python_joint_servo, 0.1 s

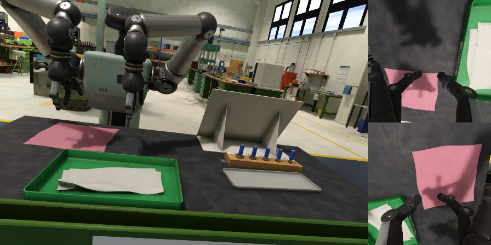R joints 144 28 -118 116 -71 48 -3, 419 -129 1024, -10 0 -99, -99 8 10, 32, tips 0 -26 145, 23 103 129, 0 24 147, -23 103 129. L joints 143 23 -119 111 -69 49 -11, 434 107 1023, -11 1 -99, 99 -7 -11, 32, tips 0 26 145, 23 -100 132, 0 -24 147, -23 -102 129. Torso joints 602. Base. Camera 1242 177 1231, -95 15 -26, 11 98 15
right.servo_j([2.508, 0.488, -2.057, 2.019, -1.235, 0.829, -0.046])
right.gripper.move(0.032)
right.move_thumb(0.000, -0.026, 0.145)
right.move_index(0.023, 0.103, 0.129)
right.move_middle(0.000, 0.024, 0.147)
right.move_ring(-0.023, 0.103, 0.129)
left.servo_j([2.494, 0.396, -2.078, 1.937, -1.205, 0.852, -0.190])
left.gripper.move(0.032)
left.move_thumb(0.000, 0.026, 0.145)
left.move_index(0.023, -0.100, 0.132)
left.move_middle(0.000, -0.024, 0.147)
left.move_ring(-0.023, -0.102, 0.129)
torso.move(0.602)
base.move(0.000, 0.000, 0.000)

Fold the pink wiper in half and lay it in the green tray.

right.servo_j([2.506, 0.487, -2.059, 2.015, -1.235, 0.829, -0.048])
right.gripper.move(0.033)
right.move_index(0.023, 0.102, 0.129)
right.move_middle(0.000, 0.025, 0.147)
right.move_ring(-0.023, 0.102, 0.129)
left.servo_j([2.492, 0.394, -2.080, 1.934, -1.205, 0.852, -0.193])
left.move_index(0.023, -0.104, 0.128)
base.move(-0.036, -0.039, 0.000)
